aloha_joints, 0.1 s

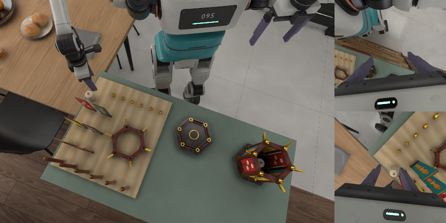R joints 64 124 -76 130 -84 75 -92, 203 -495 954, 0 0 -100, 99 16 0, 68. L joints 124 61 -73 129 136 -112 81, 241 236 1183, 0 0 -100, 0 100 0, 128. Torso joints 390. Base. Camera 674 -260 1772, -32 10 -94, 16 99 5
[2.172, 1.063, -1.269, 2.259, 2.377, -1.960, 1.412, 1.00, 1.110, 2.163, -1.318, 2.261, -1.459, 1.302, -1.613, 0.53, 0.390, 0.000, 0.000, 0.000]

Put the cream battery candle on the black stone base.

[2.172, 1.063, -1.269, 2.259, 2.377, -1.960, 1.412, 1.00, 1.107, 2.139, -1.303, 2.223, -1.452, 1.321, -1.774, 0.53, 0.390, 0.000, 0.000, 0.000]
